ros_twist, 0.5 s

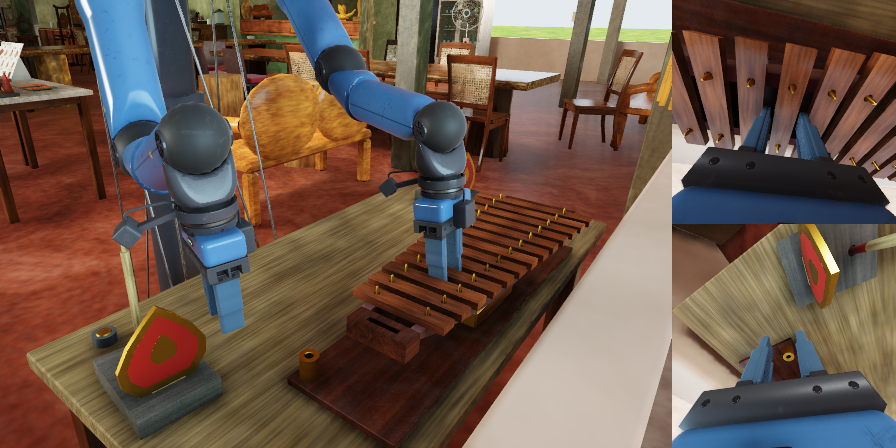R 523 -359 159, 2 6 -100, -94 33 0, 34. L 664 -37 134, 15 0 -99, 1 100 0, 37. Base. Camera 953 -673 503, -58 71 -40, 78 63 1

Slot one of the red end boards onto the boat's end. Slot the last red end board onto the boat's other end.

right_twist: {linear: {x: 0.000, y: 0.000, z: 0.003}, angular: {x: 0.00, y: 0.00, z: 0.00}}
right_gripper: {position: 0.034}
left_twist: {linear: {x: 0.001, y: -0.001, z: 0.004}, angular: {x: 0.00, y: 0.00, z: 0.00}}
left_gripper: {position: 0.031}
cmd_vel: {linear: {x: 0.000, y: 0.000}, angular: {z: 0.000}}
